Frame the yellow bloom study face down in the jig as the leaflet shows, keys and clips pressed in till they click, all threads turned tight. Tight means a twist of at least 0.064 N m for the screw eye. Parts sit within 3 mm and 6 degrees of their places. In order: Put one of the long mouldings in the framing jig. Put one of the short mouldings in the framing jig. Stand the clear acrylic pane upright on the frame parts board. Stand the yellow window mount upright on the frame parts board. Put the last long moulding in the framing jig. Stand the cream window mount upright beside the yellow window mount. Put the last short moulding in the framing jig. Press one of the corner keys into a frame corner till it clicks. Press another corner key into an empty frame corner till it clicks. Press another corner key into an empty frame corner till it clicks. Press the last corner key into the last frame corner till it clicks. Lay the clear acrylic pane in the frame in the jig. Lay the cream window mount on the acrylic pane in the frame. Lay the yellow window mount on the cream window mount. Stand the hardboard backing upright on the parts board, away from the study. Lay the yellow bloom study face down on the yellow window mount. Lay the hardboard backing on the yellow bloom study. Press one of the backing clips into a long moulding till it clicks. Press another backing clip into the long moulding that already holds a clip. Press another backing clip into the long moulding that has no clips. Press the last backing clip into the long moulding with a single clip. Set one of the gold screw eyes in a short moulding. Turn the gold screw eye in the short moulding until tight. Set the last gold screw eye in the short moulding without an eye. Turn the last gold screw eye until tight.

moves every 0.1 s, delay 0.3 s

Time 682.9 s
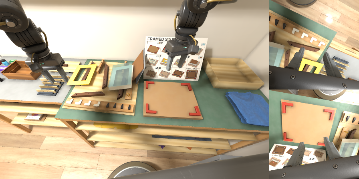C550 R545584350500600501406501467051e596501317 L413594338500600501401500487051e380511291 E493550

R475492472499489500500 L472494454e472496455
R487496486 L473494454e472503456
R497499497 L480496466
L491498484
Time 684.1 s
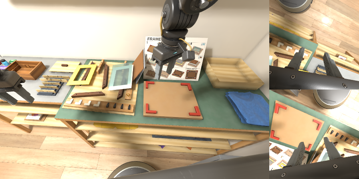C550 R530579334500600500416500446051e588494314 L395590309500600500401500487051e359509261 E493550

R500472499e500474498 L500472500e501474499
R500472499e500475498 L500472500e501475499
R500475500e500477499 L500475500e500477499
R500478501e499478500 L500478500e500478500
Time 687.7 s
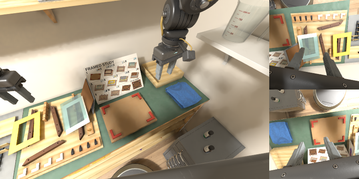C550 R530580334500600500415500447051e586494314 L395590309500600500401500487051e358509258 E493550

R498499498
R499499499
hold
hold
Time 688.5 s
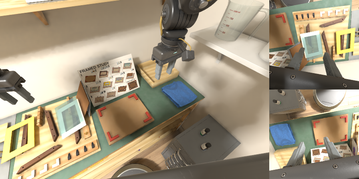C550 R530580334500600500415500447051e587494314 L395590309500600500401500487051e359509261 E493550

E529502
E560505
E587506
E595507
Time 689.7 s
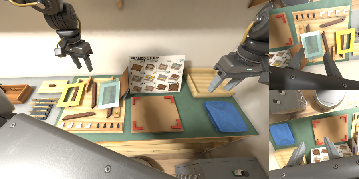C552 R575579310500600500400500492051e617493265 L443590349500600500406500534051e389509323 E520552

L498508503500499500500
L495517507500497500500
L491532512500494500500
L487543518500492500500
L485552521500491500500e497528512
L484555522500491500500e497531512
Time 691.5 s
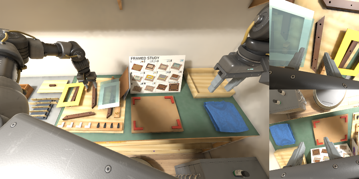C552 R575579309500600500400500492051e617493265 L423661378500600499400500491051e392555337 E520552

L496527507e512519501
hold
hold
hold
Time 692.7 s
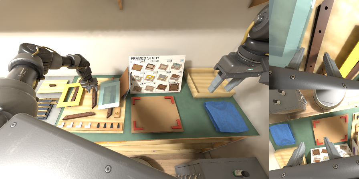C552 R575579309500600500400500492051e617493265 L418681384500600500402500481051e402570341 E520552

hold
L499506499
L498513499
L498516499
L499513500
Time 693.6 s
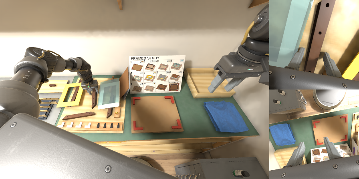C552 R575579309500600500400500492051e617493265 L418687384500600500402500481051e404574341 E520552

L500499500501500500460
L500500500500500500460
L500500500500500500468
hold
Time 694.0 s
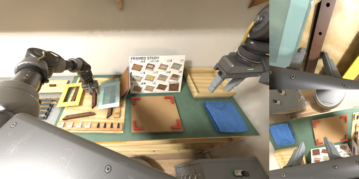C552 R575579309500600500400500492051e617493265 L418687384500600500402500481039e404575341 E520552

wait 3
L500495500
L500489500
L501480500
L501473498
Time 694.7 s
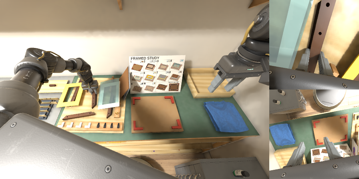C552 R575579309500600500400500492051e617493265 L418687384500600500402500481023e404575341 E520552

L505465494500501500500
L510462487499503500500e484471497
L519459477499506500500e482469494
L525458468499508500500e482472493
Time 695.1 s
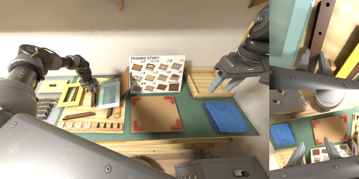C552 R575579309500600500400500492051e617493265 L418680384500600501402500481023e400570340 E520552

L530457462499510500500e484474492
L531457460499511500500e488475493
L532457460499510500500e494477497
L532457460499511500500e499478499
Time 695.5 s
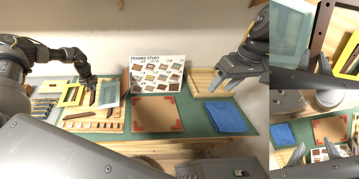C552 R575579309500600500400500492051e617493265 L425664376500600501401500488023e393558338 E520552

L534460462499513500500e508478504
L538466466499517500500
L546476474499524500500
L552487481499531500500
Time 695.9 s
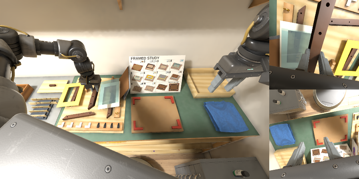C552 R575579309500600500400500492051e617493265 L437647360500600501400500503023e389549336 E520552

L558495486499536500500
L560499489499538500500e559495522
L560500491500540500500e561495519
L559500492500539500500e560497515
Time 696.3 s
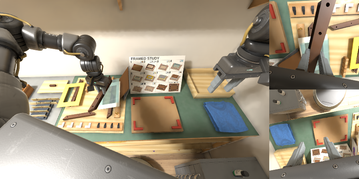C552 R575579310500600500400500492051e617493266 L454637349500600500406500534023e400544342 E520552

L559503493500536499500e561500510
L556509497500532500500
L552518507500525500500
L551528515500518499500
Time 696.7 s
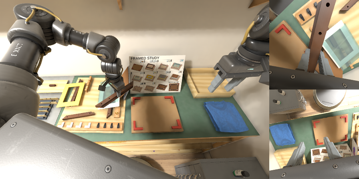C552 R575579309500600500400500492051e617493265 L478636345500600500438500578023e424542349 E520552

L548536521500512499500
L547539524501510499500
L547540525501509499500
L546540525501509500500e554528484
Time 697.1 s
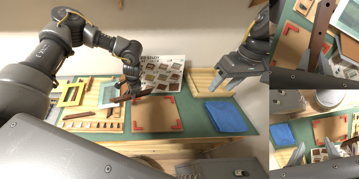C552 R575578309500600500400500492051e617493265 L500643347499600499470501596023e447546351 E520552

L546540525501509500500e560530479
L544539524501508500500e560533472
L537539520501507499500e554538468
L530536517502506499500e551540463
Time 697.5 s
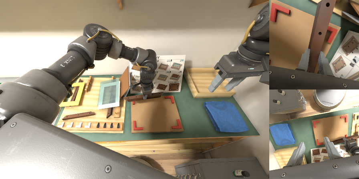C552 R575578309500600500400500492051e617493265 L520659357500600498484501599023e469558347 E520552

L517524511e534528471
L507510505e515512487
hold
L498500501500500500500
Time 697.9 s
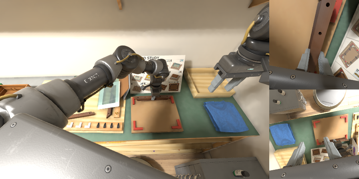C552 R575579309500600500400500492051e616493265 L535675365500600499496501600023e491573334 E520552

hold
hold
L500501499
L499502499
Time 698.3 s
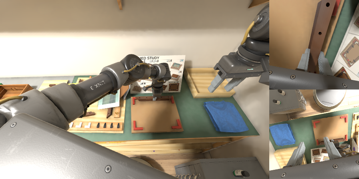C552 R575579309500600500400500492051e617493265 L537677366500600500496500600023e495576331 E520552

L498503500
L497504501
L497505501e499508497
L498505500
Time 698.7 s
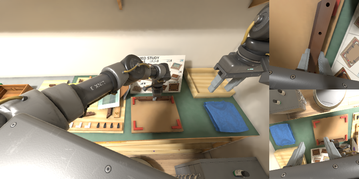C552 R575579309500600500400500492051e617493265 L537678366500600500497500600023e495576331 E520552

L499505500
L500504499
L500504500
L499505500
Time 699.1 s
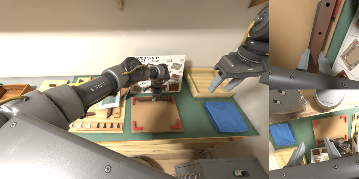C552 R575579309500600500400500492051e617493265 L536680366500600500496500600023e495579330 E520552

L500506500
L500507501
L500507501
L498507500
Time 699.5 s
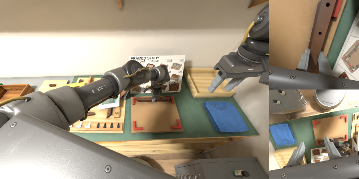C552 R575579309500600500400500492051e617493265 L536681366499600500496500600023e497581328 E520552

L498505500
hold
hold
L500501501500500500500
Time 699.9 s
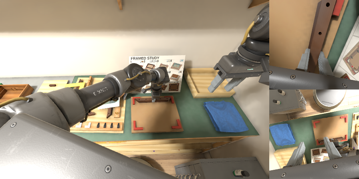C552 R575579310500600500400500492051e617493266 L536683367501600500496500600023e498583327 E520552

L499501501
hold
hold
hold
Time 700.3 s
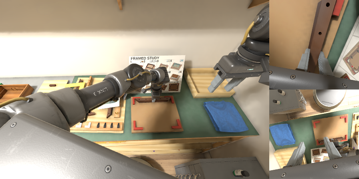C552 R575579310500600500400500492051e617493266 L536683367501600500496500600023e497583327 E520552

hold
L500500500
hold
hold
hold
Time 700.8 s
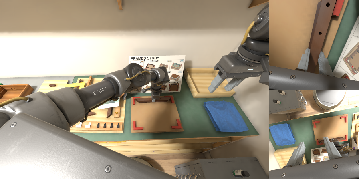C552 R575579310500600500400500492051e617493266 L536683366501600500496500600023e497583327 E520552

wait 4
L500500500500500500511
hold
hold
hold
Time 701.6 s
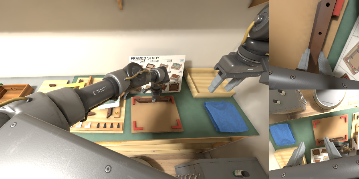C552 R575579309500600500400500492051e617493265 L536683366501600500496500600023e497582327 E520552

hold
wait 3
L499500499
hold
hold
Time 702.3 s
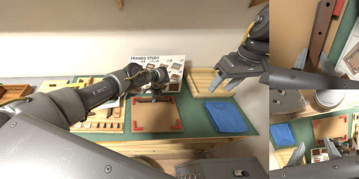C552 R575579309500600500400500492051e617493265 L536683366501600500496500600034e497582327 E520552

hold
L499496500
L497491500
L493484497
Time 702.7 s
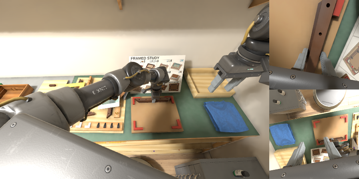C552 R575579309500600500400500492051e617493265 L536683366501600500496500600034e496582328 E520552

L486481492
L474481484500499500500e455480534
L462484476499499501516e442486531
L453486471499499500500e435489528
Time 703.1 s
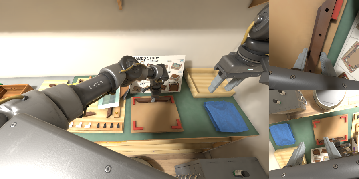C552 R575579309500600500400500492051e617493265 L534679365501600500496500600034e492578332 E520552

L449488469e438490522
L447490467e442492516
L446490466500499501500e447494511
L446490467e447493508
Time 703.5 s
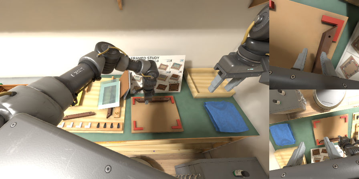C552 R575579309500600500400500492051e617493265 L516672354501600500495500600050e465570347 E520552

L445492468499499500500e449495504
L443495472498498500500e448495501
L441497477499497501500e447496498
L440499481499497501500
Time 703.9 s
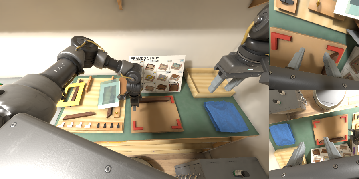C552 R575579309500600500400500492051e617493265 L497668343501600501494499600050e448568350 E520552

L439499484499497501500
L438500485499497501500
L438501485500497501500
L439501485500497500500
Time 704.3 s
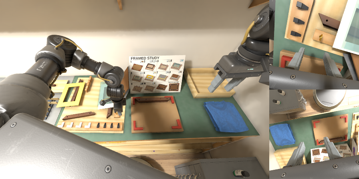C552 R575579309500600500400500492051e617493265 L474667334500600500490500600050e427566349 E520552

L439501487500497500500e438494470
L440503492500497500500e439491466
L441506499
L441511506500498500500
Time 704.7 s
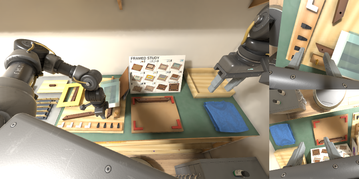C552 R575579309500600500400500492051e617493265 L449667328500600500486500599050e401566341 E520552

L442515512
L443517515500498501500
L445518516
L456520513500499500500
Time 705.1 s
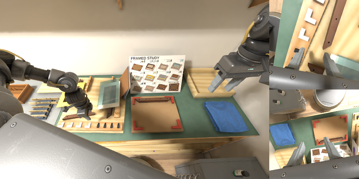C552 R575579309500600500400500492051e617493265 L425670328500600500483500599050e378563326 E520552

L467521510
L483514505
hold
L500500500
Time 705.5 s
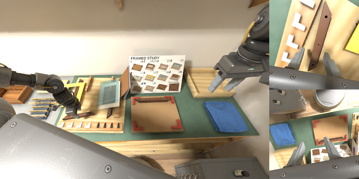C552 R575579309500600500400500492051e617493265 L405678334500600500482500598050e367563315 E520552

hold
hold
L501507500
L501514501
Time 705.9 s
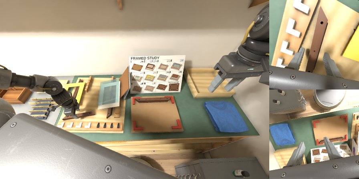C552 R575579309500600500400500492051e617493265 L402680335500600500482500598050e367564314 E520552

L501517501
L501514500
L500508499
hold
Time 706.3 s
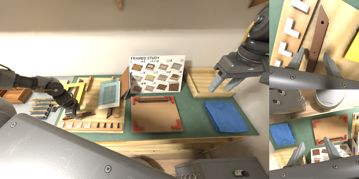C552 R575579309500600500400500492051e617493265 L402684335500600500482500598050e368566315 E520552

L500500500
L500500500500499500460
L500500500500499500460
L500500500500500500460
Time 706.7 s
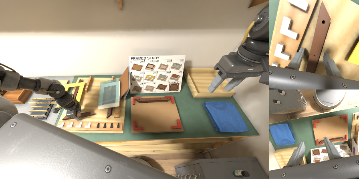C552 R575579309500600500400500492051e617493265 L402687335500600500482500598050e369568316 E520552

hold
L500500500500500500464
hold
hold
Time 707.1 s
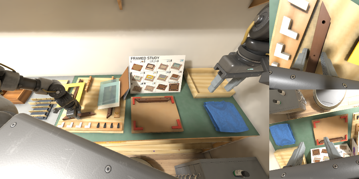C552 R575579309500600500400500492051e617493265 L402687335500600500481500598029e369568316 E520552

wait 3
L500495500
L501490499
L504482498500501500500
L509476494500503500500
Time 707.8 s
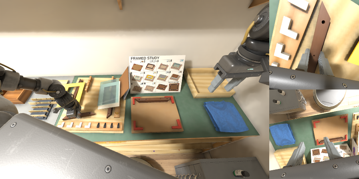C552 R575579309500600500400500492051e617493265 L402687335500600500481500598024e369568316 E520552

L520473487500507500500
L531473480500510500500
L540474473500513501500
L546475471500515500500
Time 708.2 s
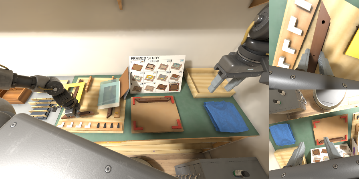C552 R575579309500600500400500492051e617493265 L405679333500600500484500599024e367565314 E520552

L548478472500517500500
L547481477499520500500e534503535
L546487485499525500500
L546493493499530500500
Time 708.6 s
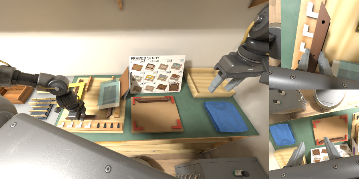C552 R575579309500600500400500492051e617493265 L421669323500600501503499600024e370564317 E520552

L548498498499534500500
L548499501500536500500
L547500502500537500500
L546500502500536500500e557503524
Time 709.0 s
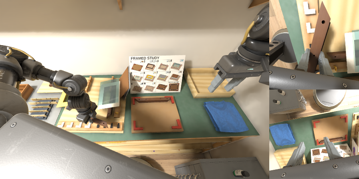C552 R575579309500600500400500492051e617493265 L440664318500600500539500592024e385566332 E520552

L547500504500534500500
L547501506500533500500
L548505513500528500500
L549508520500523500500
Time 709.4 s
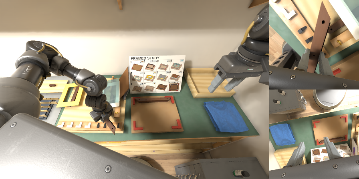C552 R575579309500600500400500492051e617493265 L459665318500600500579500561024e408569344 E520552

L550510526500518499500
L550512530500515499500
L549513532501513499500e542503501
L547514531501512500500e543504499
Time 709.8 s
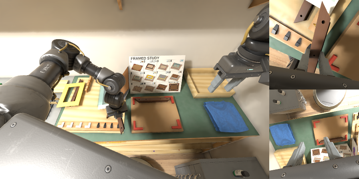C552 R575579309500600500400500492051e617493265 L479667325499600500596501527024e429570349 E520552

L538516525501510500500e536506497
L528518517500507499500
L514513509500504499500
L504506504
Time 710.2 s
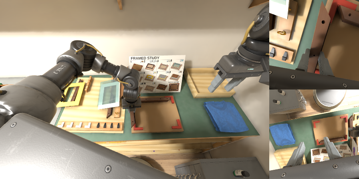C552 R575579309500600500400500492051e617493265 L498673337499600500600501509024e446572349 E520552

hold
hold
hold
L501500499
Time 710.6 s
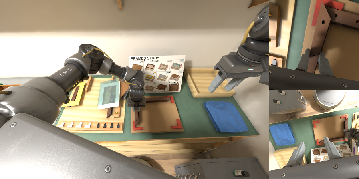C552 R575579309500600500400500492051e617493265 L503677340500600500600500504024e453575348 E520552

L501502499
L501504499
L501505500
L502505500
